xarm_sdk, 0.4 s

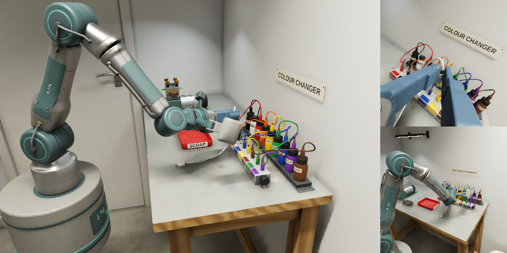R 662 65 177, 79 59 -15, 61 -78 13, 8. Base. Camera 577 -801 506, -7 92 -39, 100 6 -4
arm.set_servo_cartesian([661.8, 65.0, 176.6, 140.3, -78.6, 77.0])
arm.set_gripper_position(79)
base.move(0.0, 0.0, 0.0)

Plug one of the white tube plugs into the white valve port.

arm.set_servo_cartesian([692.5, 124.2, 97.8, 148.3, -87.0, 65.7])
arm.set_gripper_position(0)
base.move(-0.1, -0.1, 0.0)
